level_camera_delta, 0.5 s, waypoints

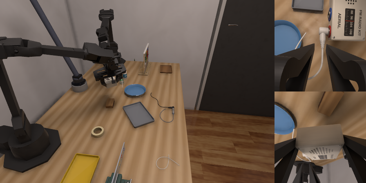R -147 407 706, -14 87 47, -91 8 -41, 56. L -155 404 819, 22 85 -48, -90 -1 -43, 16. Camera 558, -1 55 83, 100 2 0

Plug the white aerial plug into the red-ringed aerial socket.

R524504472503499503490 L504460582500500500500
